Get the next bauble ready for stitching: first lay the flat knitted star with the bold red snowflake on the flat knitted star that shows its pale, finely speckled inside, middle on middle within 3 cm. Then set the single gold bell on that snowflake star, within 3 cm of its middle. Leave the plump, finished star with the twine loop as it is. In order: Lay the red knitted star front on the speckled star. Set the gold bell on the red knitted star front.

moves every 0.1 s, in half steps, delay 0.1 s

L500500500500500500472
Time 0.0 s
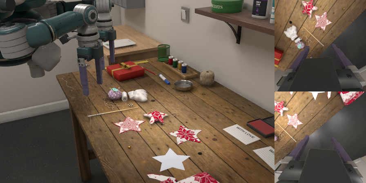C525 R458600479500600500463500407080e419548440 L463604545500600500463500407080e452552599

R504500491 L521506494499496496500
R508500477 L553514483497490488500
R512502468 L580522475497484482500
R511504466 L598526471496482478500
R511506466 L607528468495480474500
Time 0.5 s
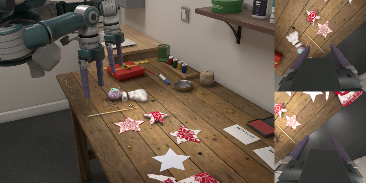C525 R460600473500600500463500407080e417548438 L479609541510599499473501404065e455554594

R511506466 L607526468495480474500
R512506468 L607526468495480474500
R512508468 L607526468493480475500e519512455
R511510466 L609526467492480473500e518510451
R511510466 L610526469494480472500
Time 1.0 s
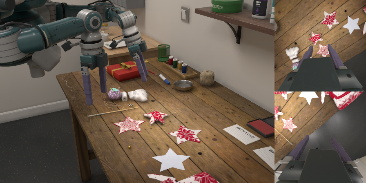C525 R463602464500600500463500407080e416549436 L507616532531595498491500400052e461558581

R511512466 L608526470495480474500
R511514466 L604524471495480474500
R509510475 L594522474495482476500
L580518475497486480500
L554510485496490487500
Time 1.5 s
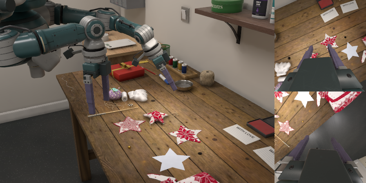C525 R465605457500600500463500407080e415550434 L533623525549587501508497400052e463563561

R500500500
L506500498
hold
L500500500499500498500
R500504500 L500504500
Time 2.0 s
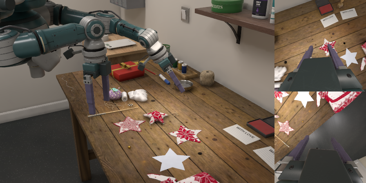C525 R465605457500600500463500407080e415550434 L536623524552585501510495401052e462564558

R500514500e500512500 L500514500e499510498
R500528500e500526500 L499528498e499524496
R498540501e500534500 L500540500e499534496
R498540501e500536500 L500540500e499536498
R500536500e500536500 L500536500e500534500
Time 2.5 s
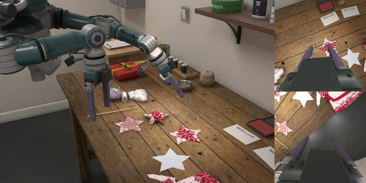C525 R465613457500600500463500407080e415557434 L536631524552585501510495401052e462570558

R500532500e500532500 L502532499e500532500
R500536500e500534500 L502534501e500536500
R500536500e500536500 L500534500e501536502
R500538500e500538500 L498538501e501538502
R501536502e500538500 L500536500e500538500
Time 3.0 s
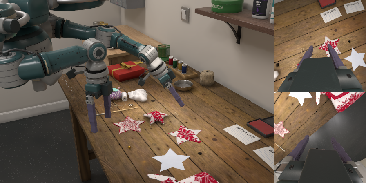C525 R465622457500600500463500407080e415567434 L536640524552585501510495401052e462580558

R500534500e500536500 L500536500e500536500
R500536500e500536500 L500536500e500534500
R500534500e500534500 L500534500e500534500
R500532500e500532500 L500532500e500532500
R500530500e500532500 L500532500e500532500
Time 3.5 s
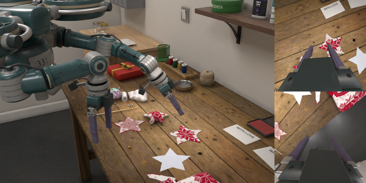C525 R465631457500600500463500407080e415576434 L536650524552585501510495401052e462589558

R500532500e500532500 L500530500e502530501
R500534500e500536500 L500534500e500536500
R500532500e500534500 L500532500e500534500
R500522500e500526500 L500524500e502528501
R500510500e500514500 Le503514503
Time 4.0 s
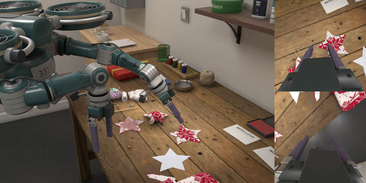C525 R465640457500600500463500407080e415585434 L536658524552585501510495401052e462598558

hold
hold
hold
hold
L509508495502500491500
L521514492503500482500
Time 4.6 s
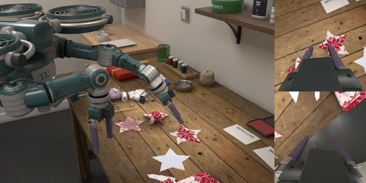C525 R465640457500600500463500407080e415585434 L536658524553585501510495401052e462599558

L516514491
L509508495
L506502498499500498500
hold
L500502500
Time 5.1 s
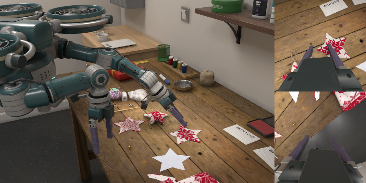C525 R465640457500600500463500407080e415585434 L540660522559581502510496401052e462600555

hold
hold
L500502500
L500506500501500498500
L500508500501500496500
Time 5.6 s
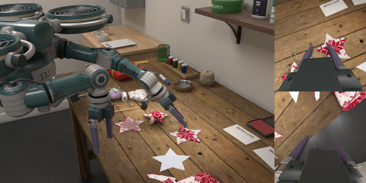C525 R465640457500600500463500407080e415585434 L540661523560580503510496401052e462601555

L499508498
L500508500499498496500
L500508500
L500510500501500498500
L502510499
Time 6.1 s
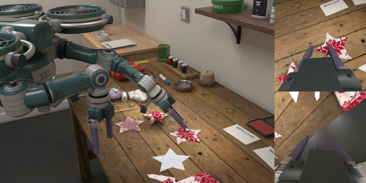C525 R465640457500600500463500407080e415585434 L540663522562578503510496401052e461602555

L500512500500500500500
L500512500
L500512500
L500512500
L500500500
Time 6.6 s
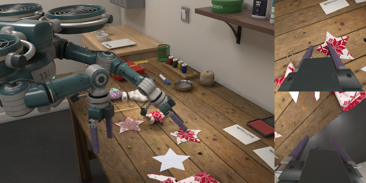C525 R465640457500600500463500407080e415585434 L540665522562578504510496401052e461604554

hold
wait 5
L500502500500500500460
L499502498500500500460
L499502498500500500460
hold
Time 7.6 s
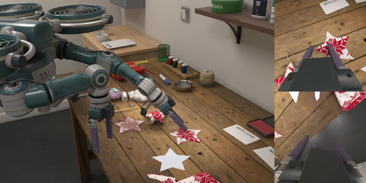C525 R465640457500600500463500407080e415585434 L540665522562578503510496401052e461604554

hold
L499502498500500500460
L500502500500500500490
L499502502500500500490
L499502502500500500491
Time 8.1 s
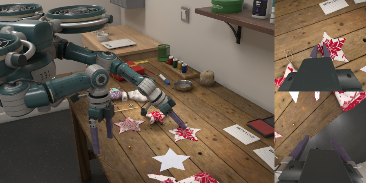C525 R465640457500600500463500407080e415585434 L540665522563578503510496401010e461604554

L499502502501500502495
hold
L498502499500500500492
L498502501500500500495
hold
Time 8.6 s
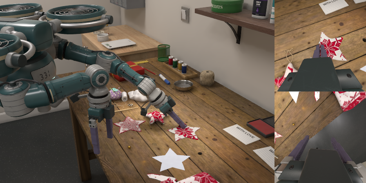C525 R465640457500600500463500407080e415585434 L540665522562578503510496401005e461604554

hold
hold
L500476500
L500448500
L500418500
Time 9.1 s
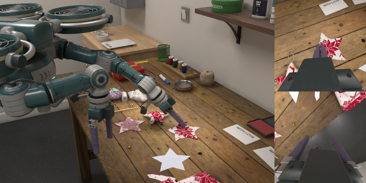C525 R465640457500600500463500407080e415585434 L540660522562578503510496401003e462601556

L501402502
L496394501
L485398498500498500500
L457416493e504454530
L425440492
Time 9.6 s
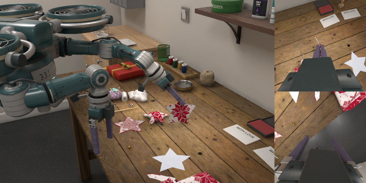C525 R465640457500600500463500407080e415585434 L535634521563578503510495401003e464589564

L405470493502496501500
L393490490501496502500
L393502488
L391506489501496502500
L393512490
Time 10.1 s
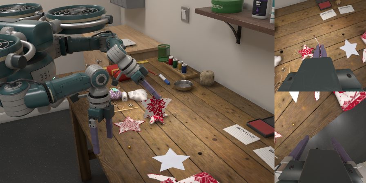C525 R465640457500600500463500407080e415585434 L508630519563578505512496401003e463588571

L397520489e501508489
L412530491501498502500e502506485
L431532492e503496481
L450530493e502492479
L470520496499498502500e501494489
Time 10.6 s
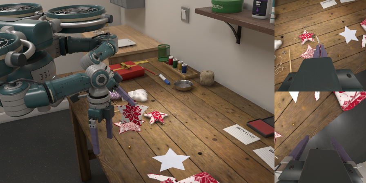C525 R465640457500600500463500407080e415585434 L487636517563578506514496401003e464588567

L485510498
hold
hold
hold
hold
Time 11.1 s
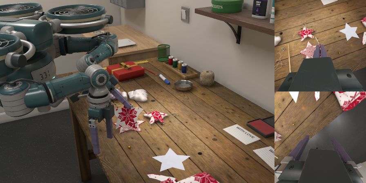C525 R465640457500600500463500407080e415585434 L485638517562578506514496401003e464588567

hold
hold
hold
L499518513
L499536525
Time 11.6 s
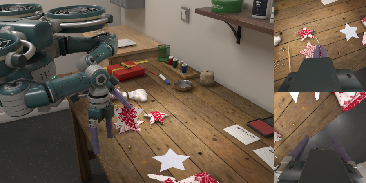C525 R465640457500600500463500407080e415585434 L485639518562578506514496401003e464588568

L496542537
L496538545502500499500
L495538549
L495538549
L494540547
